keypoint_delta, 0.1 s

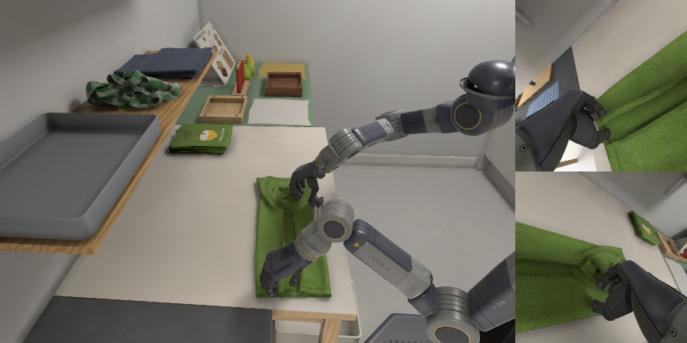R 131 675 813, 6 100 -4, -84 7 54, 25, tips 15 27 124, 21 66 125, 4 67 125, -13 67 121, -28 69 109. L 48 680 508, 8 100 0, 100 -8 -4, 25, tips 15 -27 124, 21 -67 126, 4 -66 125, -12 -67 122, -28 -69 109. Base. Camera 1505, -1 57 82, 100 2 0

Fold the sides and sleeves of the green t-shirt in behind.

R504500496507499497499500502t500500500i500500500m500500500r500500500l500500500 L503500500498499500507499500t500500500i501501500m500500500r500500500l500500500 B500500500
